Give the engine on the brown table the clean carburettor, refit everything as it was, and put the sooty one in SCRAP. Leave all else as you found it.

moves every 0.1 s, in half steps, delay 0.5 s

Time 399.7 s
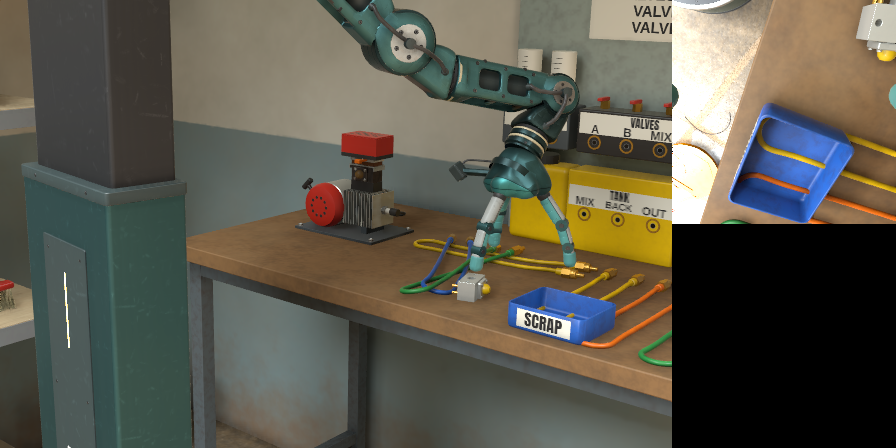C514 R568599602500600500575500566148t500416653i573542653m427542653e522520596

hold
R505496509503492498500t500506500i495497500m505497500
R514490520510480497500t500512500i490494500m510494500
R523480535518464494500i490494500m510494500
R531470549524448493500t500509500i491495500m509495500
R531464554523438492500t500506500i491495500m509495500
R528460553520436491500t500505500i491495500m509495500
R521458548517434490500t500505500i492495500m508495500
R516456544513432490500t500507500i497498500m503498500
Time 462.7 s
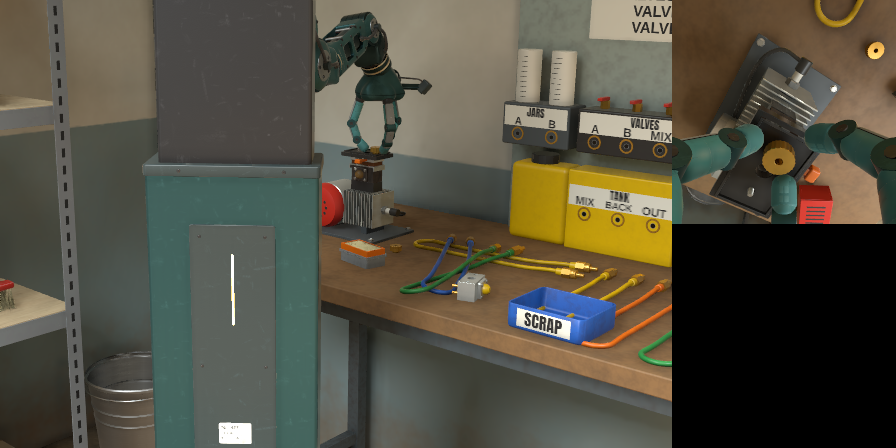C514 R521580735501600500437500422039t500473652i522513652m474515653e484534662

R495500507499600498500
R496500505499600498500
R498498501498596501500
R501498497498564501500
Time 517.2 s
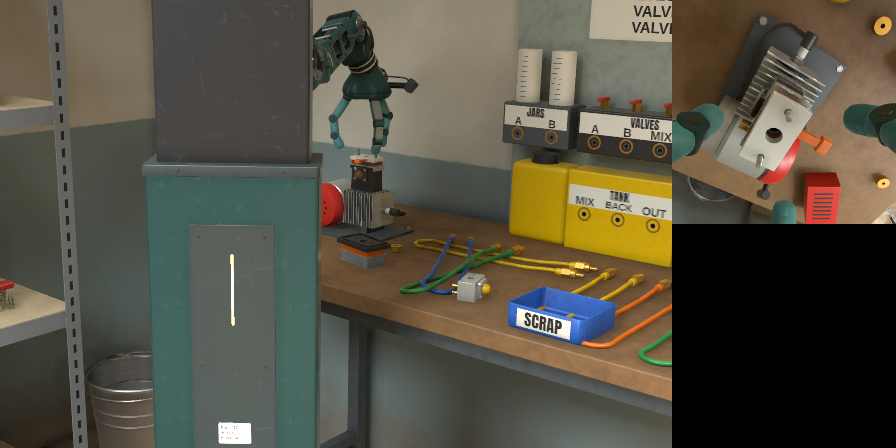C514 R515580738500600499436500424090t500447653i546526652m454527652e481534663

R500516500t500501500i499499500m501499500
R500532500t500505500i495497500m504497500
R500546500
R500550500t500505500m504497500
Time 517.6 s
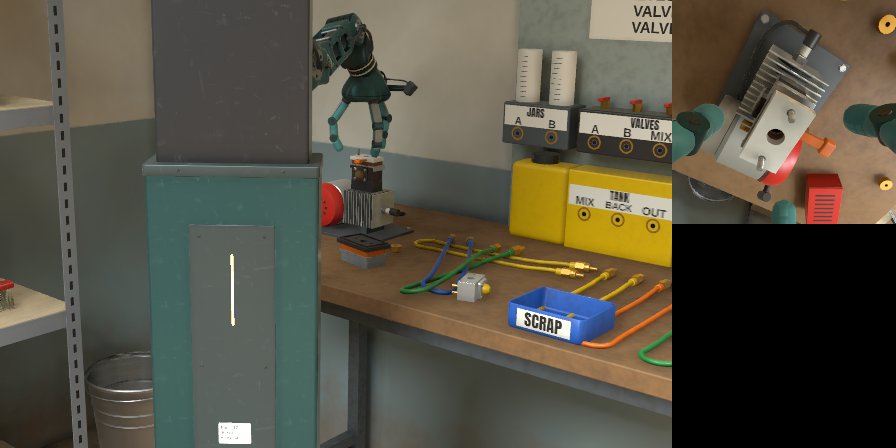C514 R515581738500600500436500424090t500447653i546526652m454527652e481534663

R500548500t500505500i496498500m504498500
R500540500t500505500i496498500m504498500
R500524500t500505500i496498500m504498500
Rt500505500i496498500m504498500
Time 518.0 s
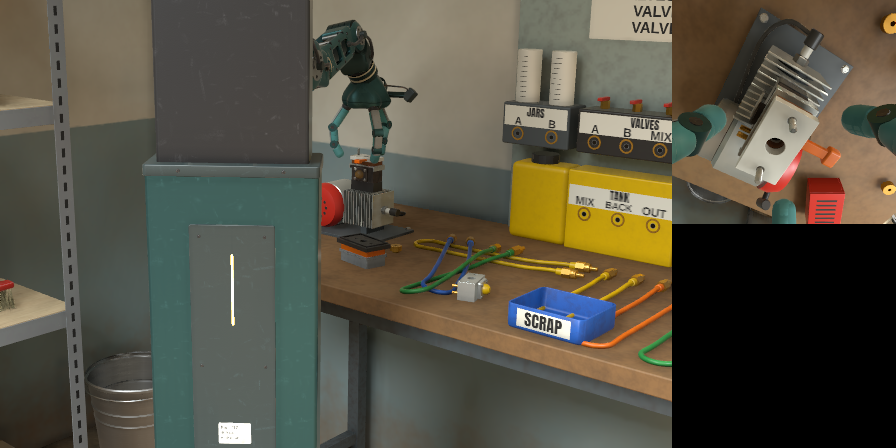C514 R515585738500600500435500424085t500449653i544525652m456525652e481534663

Rt500505500i496498500m504498500
Rt500505500i496498500m504498500
Rt500505500i496498500m504498500
Rt500505500i496498500m504498500
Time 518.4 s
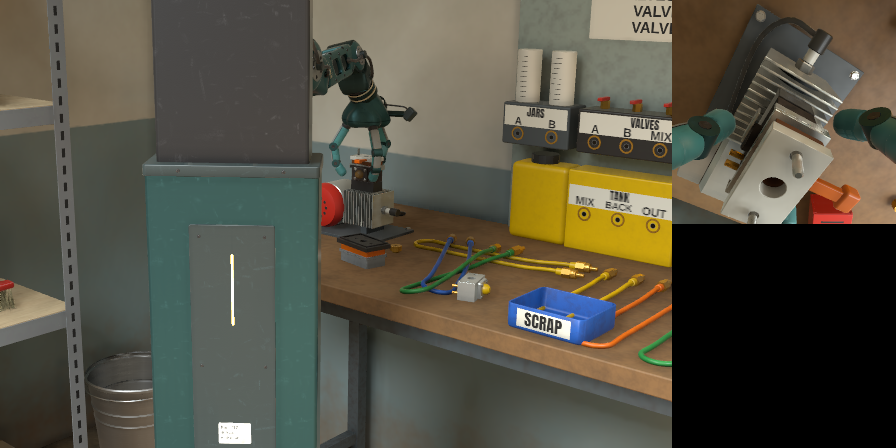C514 R515595738500600500435500424074t500455653i539523652m460523652e481534662

Rt500501500i496498500m504498500
Ri496498500m504498500
Ri496498500m504498500
Ri496498500m504498500
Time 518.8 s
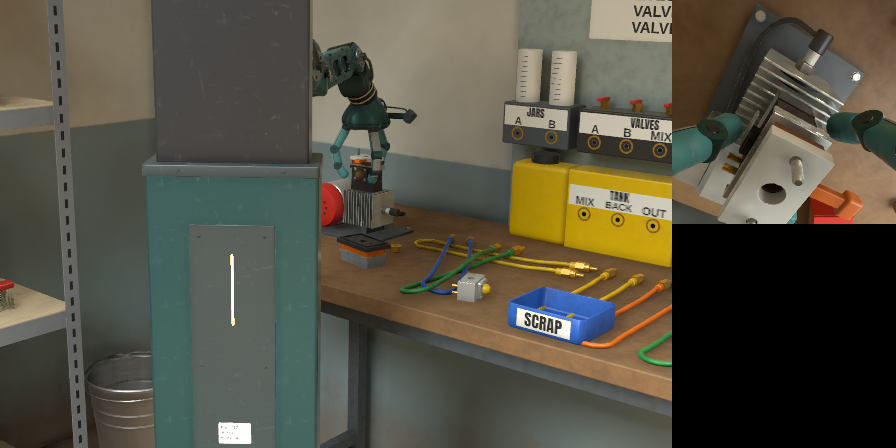C514 R515595738500600500435500424064t500461653i535520652m464521652e481534662

Ri496498500m504498500
Ri496498500m504498500
Ri496498500m504498500
Ri496497500m504498500
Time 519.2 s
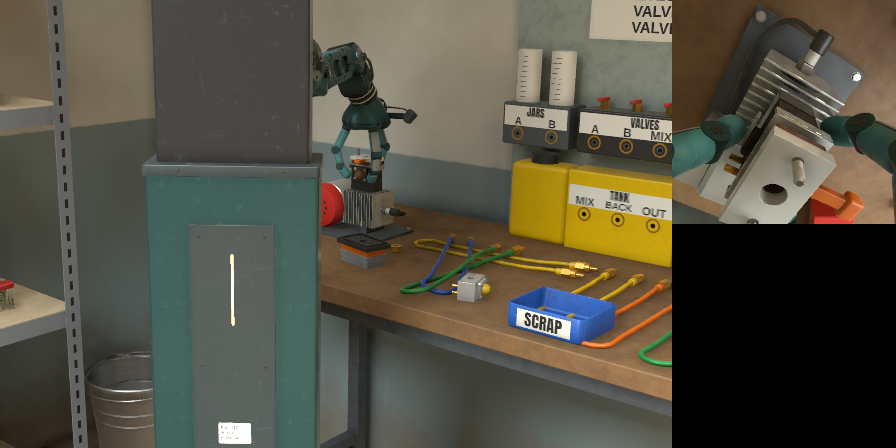C514 R515595738500600500435500424056t500462653i531518652m469518652e481534662

Ri495497500m499500500
Ri499499500m501500500
Rt500510497i490494496m510494496
R500498500t500519494i481489490m521488490
R500486500t500525491i473485484m527485485
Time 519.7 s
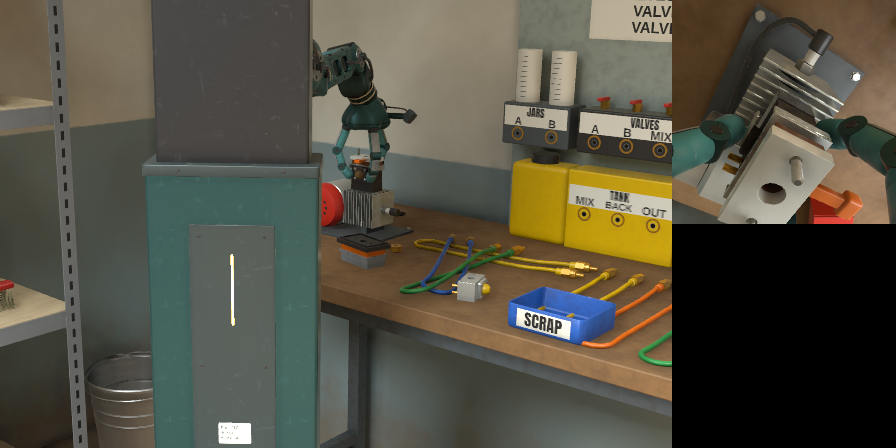C514 R515595738500600500435500424051t500462653i527516653m473516653e481534662

R501470502i475485486m524486487
R501456502i476486487
R501450502500498500500i477486487m522487488
R501446502i477486487m522486488
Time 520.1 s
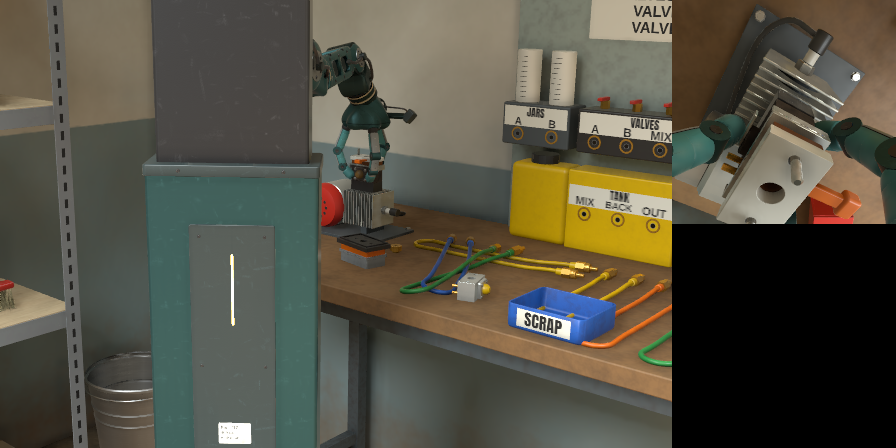C514 R515595738500600500435500424046t500462652i524514652m476514652e481534662

R501448502
R501454502i477485487m522486488
R500462500i477485487m522486488
R500476500i477485487m522486488
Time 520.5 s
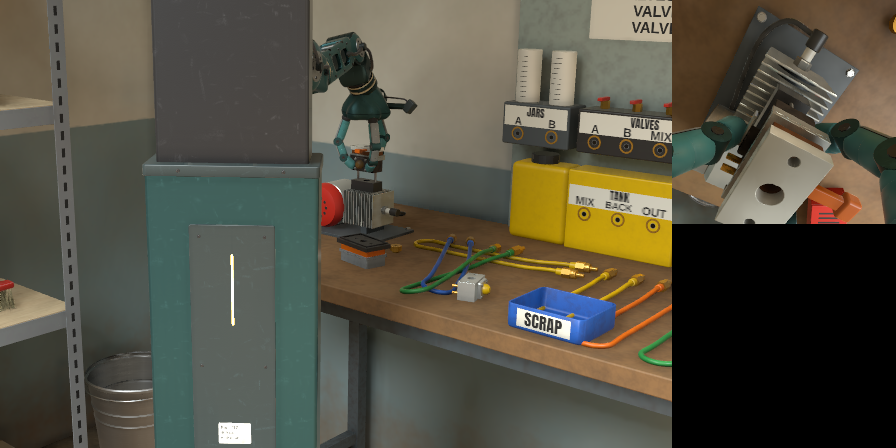C514 R515589738500600500435500424043t500463652i523513651m477513651e481534662

Ri477485487m522486488
Ri478485487m522486488
R500498500i478484487m522486488
R500496500i478484487m522485488
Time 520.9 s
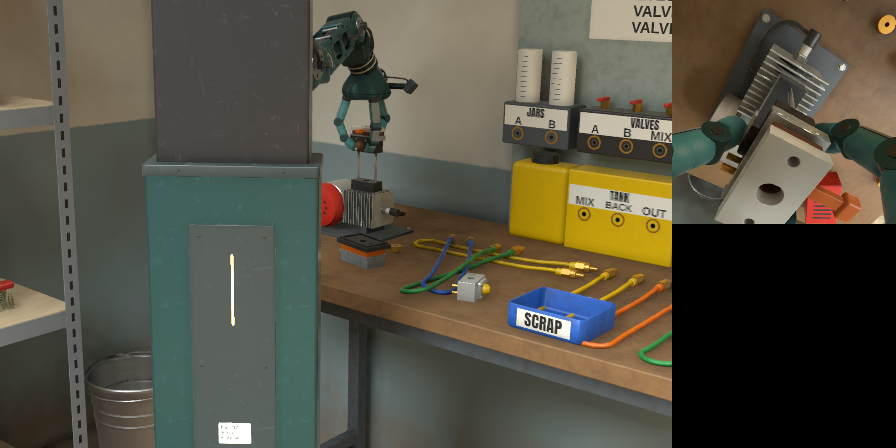C514 R515579738500600500436500423043t500463652i523513651m477513651e481534663

R495484496i478484487m522485488
R489472488i478484487m521485488
R469476470i478484487m521485488
R450490448500502500500i478484487m521485488
R435508431i478483487m521485488
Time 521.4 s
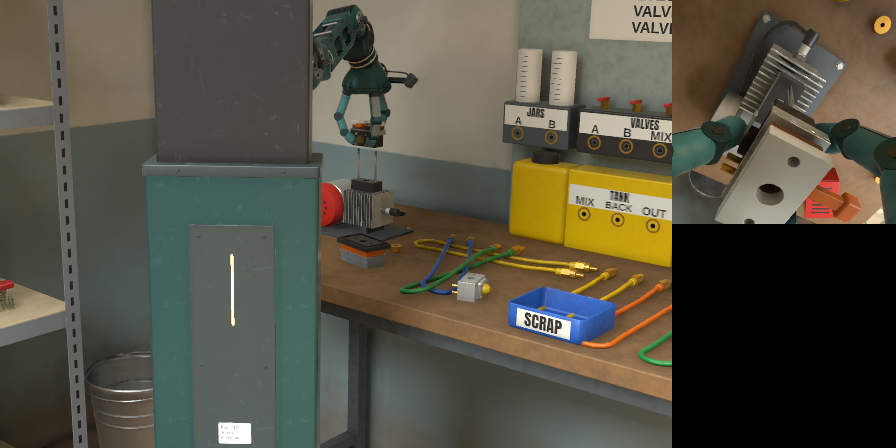C514 R515577738500600500436500423043t500463652i523513651m477513651e482533663

R429522425499502498500i478483487m521485488
R430540427i478483487m521485488
R435556436498502501500i479483487m521485488
R445570444498504501500i479483487m521484488
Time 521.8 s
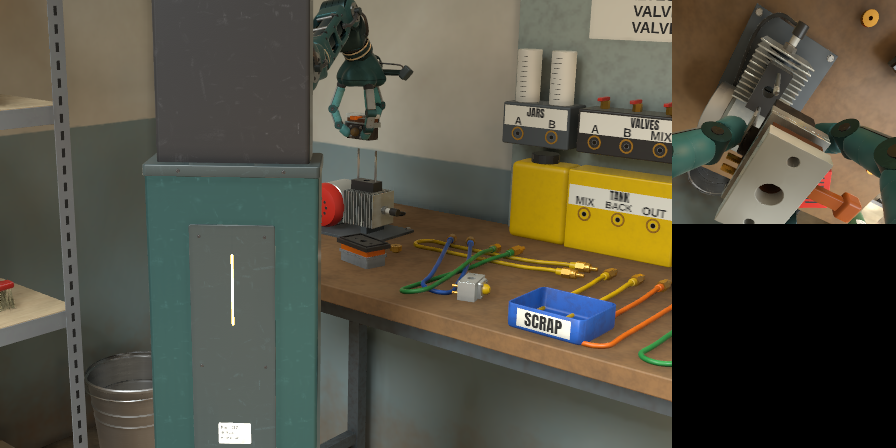C514 R510573734500600500436500423043t500463652i523513651m477513651e480535661

R454582452i479483487m521484488
R465594463500502500500i479483487m521484488
R474600471i479482487m520484488
R482604480501502502500i479482487m520484488
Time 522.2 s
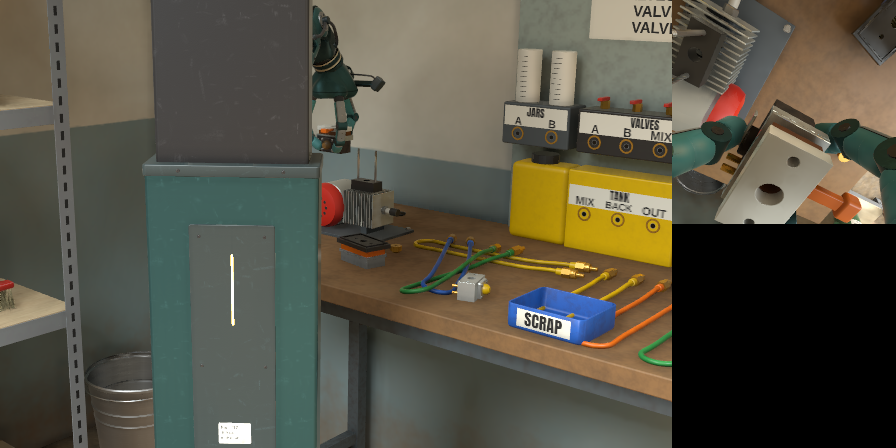C514 R496579718501600501435501424043t500463652i523513651m477513651e472542646

R488604486i479482487m520484488
R492592493500502500500t500524491i479482487m520484489
R496574498i479482487m520484489
R500548500i480482487m520484489
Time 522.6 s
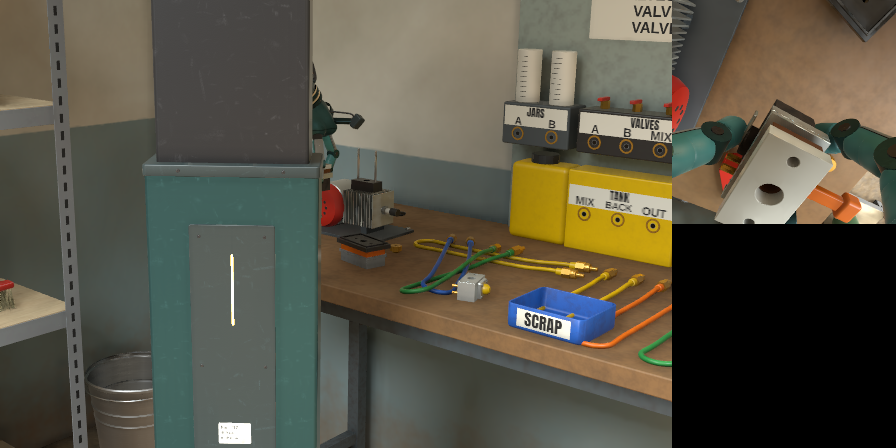C514 R487597709501600500433501425043t500463652i523513651m477513651e468544632

R502530499i480482488m520484489
R500512500i480482488m520484489
Ri480482488m520484489
Ri480482487m519484489
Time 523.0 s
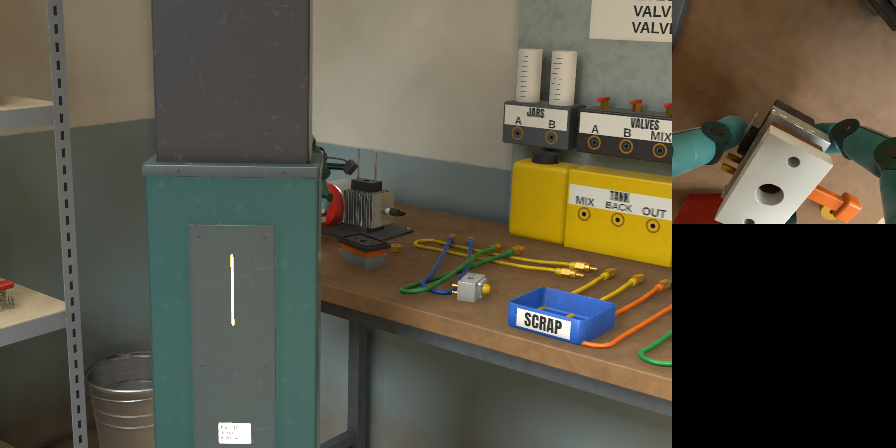C514 R485617707501600499432500426043t500463652i523513651m477513651e467545630

Ri480481487m519484489
Rt500518494i484487491m515488492
Rt500506499i495495498m505496498
Rt500499500i501500500m499500500
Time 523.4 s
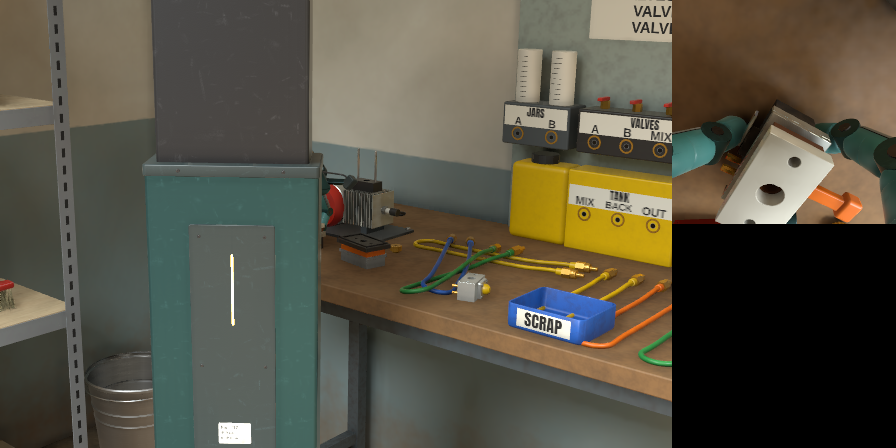C514 R485623707500600500432500426043t500463652i523513651m477513651e468544632

Rt500499500
Rt500499500i501501500m499501500
Rt500498500i502501500m498501500
Rt500495500i506504500m493504500
Rt500488500i517510500m484509501
R500498500t500490500
R500486500t500495500i510506500
R500472500t500502500m496502500
R500462500t500504500
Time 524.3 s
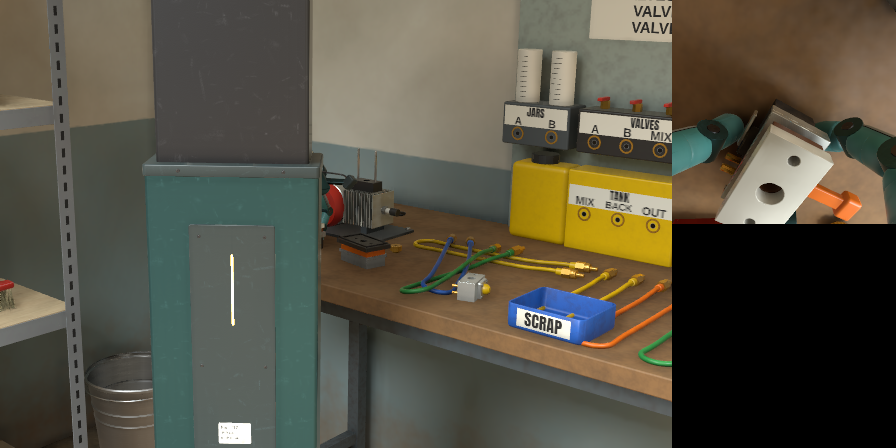C514 R485623707501600500432500426049t500460652i525514652m475514651e468545631

R500458500
R500456500
R502456496500502500500
R513458486500508500500
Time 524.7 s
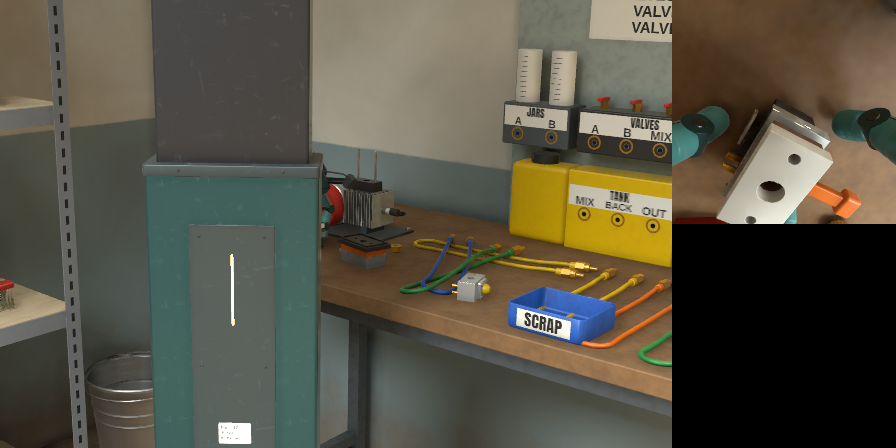C514 R485622707501600500432500426078t500450652i540523652m461523652e468545631

R524464474500518500500
R542478460500538500500
R552492450500558500500
R550500451500570500500
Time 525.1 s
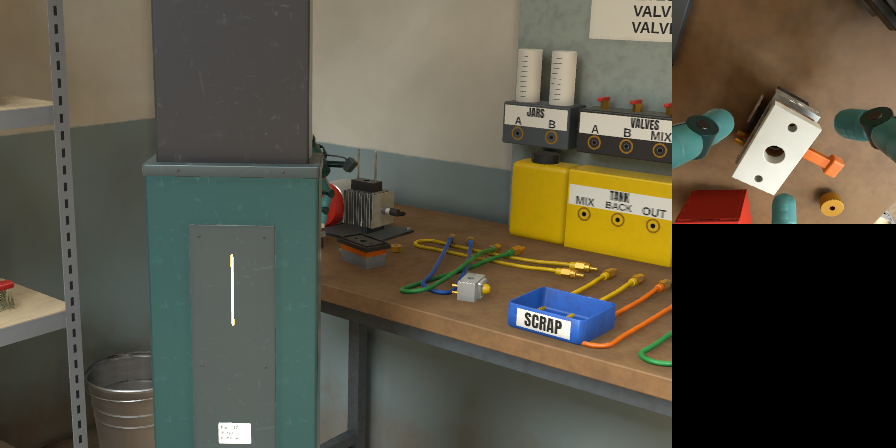C514 R485613707501600500432501426076t500454652i540523652m460523652e467545629

R542500457500574500500
R536500463499574498500
R534500467499574498500
R532500468502574499500
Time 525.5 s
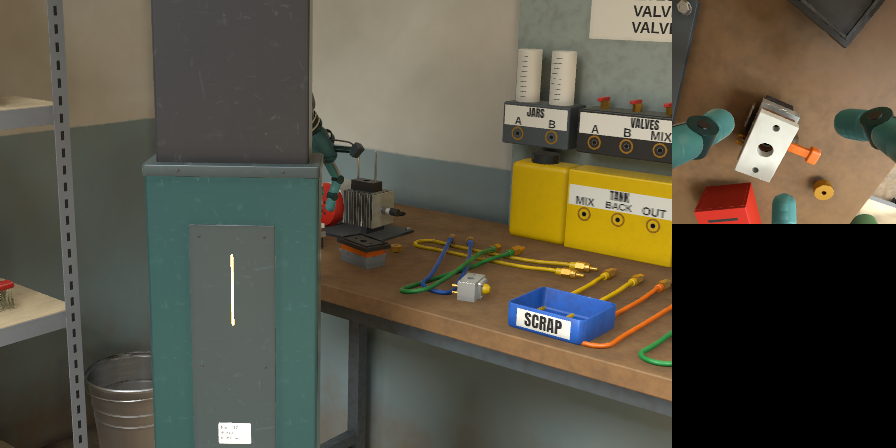C514 R490606702501600500422501437076t500454652i540523652m460523652e467545625

R534500467503576498500
R533502465505576497500
R531500466508574498500
R532500468510574497500
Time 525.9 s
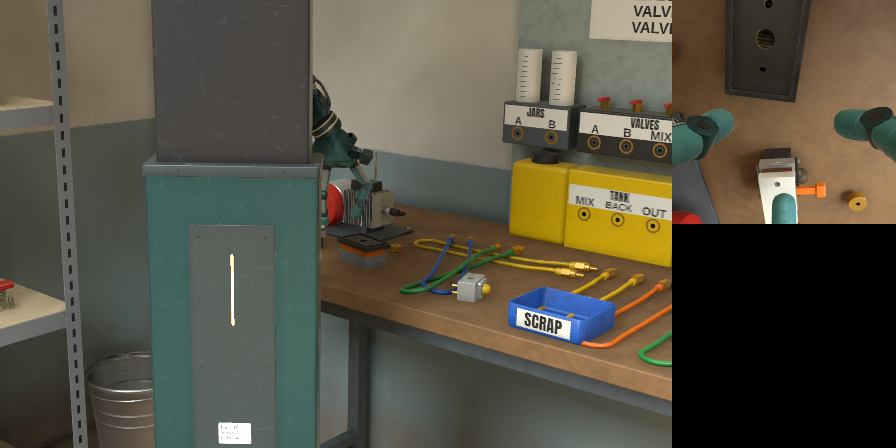C514 R499606692500600501401501484076t500454652i540523652m460523652e467545624

R532500468511574496500
R531500466516574495500
R531500466518572494500
R531500466519572493500
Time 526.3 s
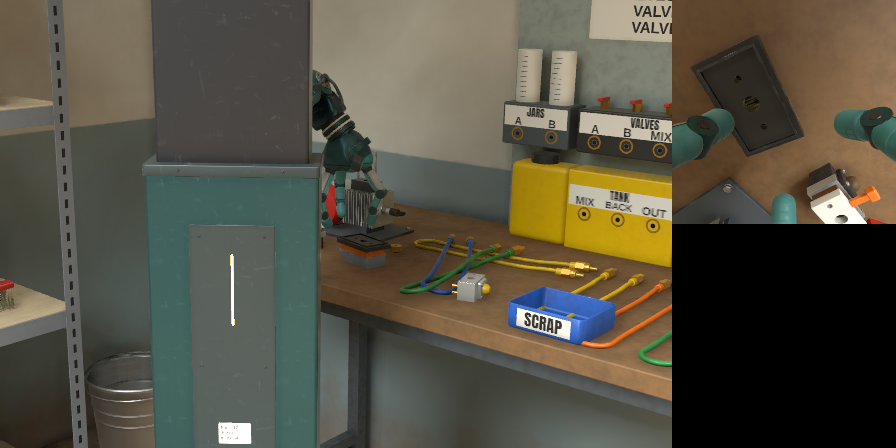C514 R506606685502600503408501538076t500454652i540523652m460523652e468545627

R531500466520572495500
R531500466521572497500
R531500466521572497500
R531500466521572500500
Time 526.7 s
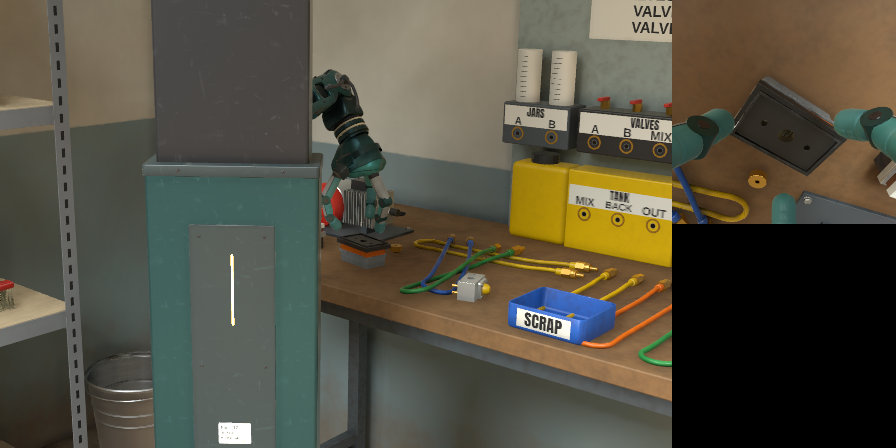C514 R513606678508599510441497580076t500454652i540523652m460523652e469545627

R531500466522572501500
R532500468522572501500
R531500466521570504500
R531500466523570503500
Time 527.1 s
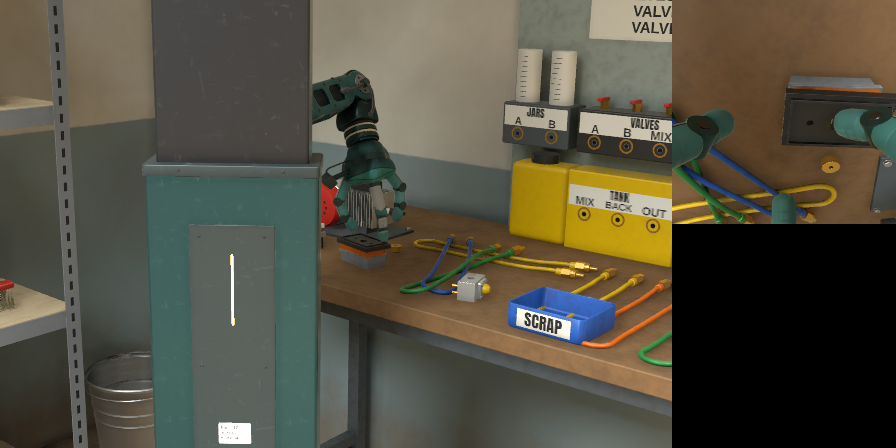C514 R520606671519596518489484598076t500454652i540523652m460523652e468545625

R532500468523570503500
R532500468522570506500
R532500468521568509500
R532500468521568509500
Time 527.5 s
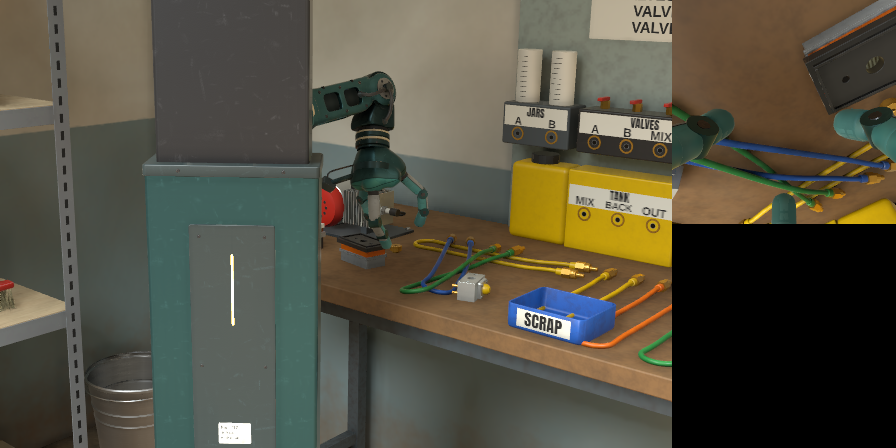C514 R526606665528594520533471590076t500454652i540523652m460523652e468545624

R532500468522570510500
R532500468520570514500
R534498467517568518500
R537498467515570522500
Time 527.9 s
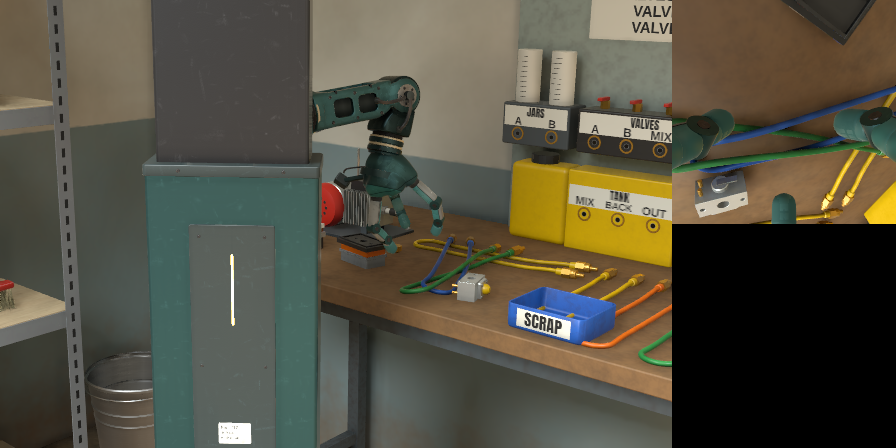C514 R534606657536591519576460550076t500454652i540523652m460523652e468545624

R536500466511572528500
R539500464507572533500
R543500459505570536500
R549508453501566534500
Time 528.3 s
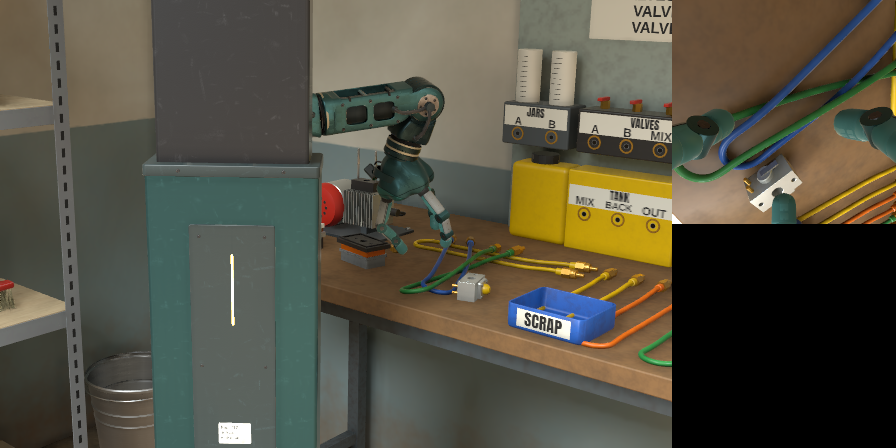C514 R540606650537592514593463500076t500454652i540523652m460523652e472545624

R551520452498558529500
R537534465499538522500
R520540482499518514500
R506528494
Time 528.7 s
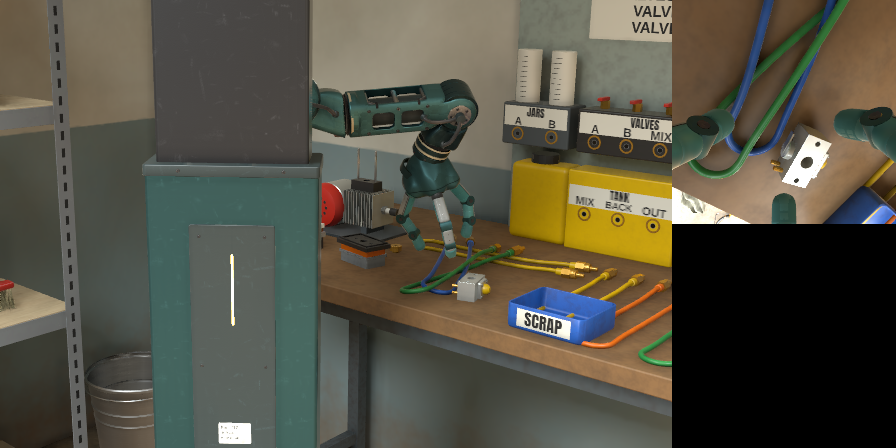C514 R547606644526596507587480456076t500454652i540523652m460523652e484543624

hold
R497500499499500498500
hold
hold
